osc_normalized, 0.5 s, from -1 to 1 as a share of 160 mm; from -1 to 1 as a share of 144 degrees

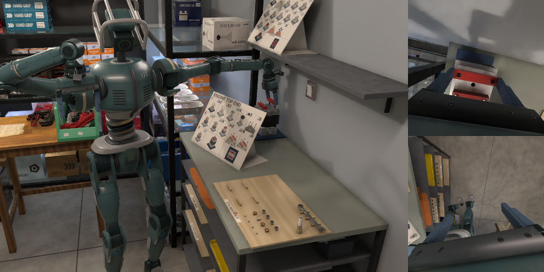R 360 -298 418, 0 0 -100, 0 -100 0, 110. L 151 836 206, 8 19 -98, 94 -33 1, 93. Base. Camera 1571 -633 842, -75 53 -40, 57 82 1

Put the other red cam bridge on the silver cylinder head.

[0.000, 0.000, 0.000, 0.000, 0.000, 0.000, -1.00, 0.000, 0.001, -0.068, 0.000, 0.000, 0.000, -0.62, 0.000, 0.000, 0.000]
